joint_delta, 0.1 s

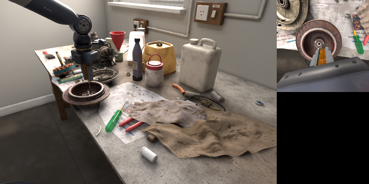R joints -1 50 73 0 58 155, 586 12 129, 0 0 -100, 44 -90 0, 19. Torso joints 505. Base. Camera 356 -702 461, 50 71 -49, 82 -57 0

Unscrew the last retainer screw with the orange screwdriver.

R500503503499492602481 B500500500
